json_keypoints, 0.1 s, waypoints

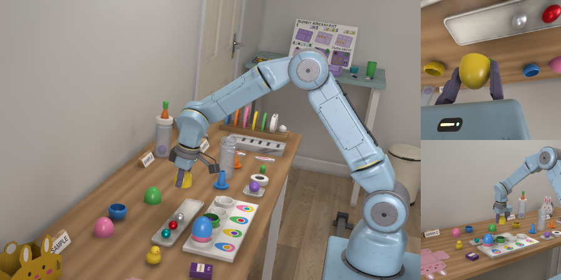R 613 19 92, 14 -1 -99, 2 100 0, 51. Base. Camera 210 1391 750, 22 -91 -34, -96 -27 10
{"arm": {"points": [596.1, 19.8, 210.6, 612.7, -16.4, 91.9, 614.1, 54.4, 91.7]}, "base": [0.0, 0.0, 0.000]}

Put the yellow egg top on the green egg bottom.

{"arm": {"points": [557.6, 54.3, 214.6, 573.9, 18.3, 96.0, 575.1, 88.7, 95.7]}, "base": [0.0, -0.2, 0.000]}
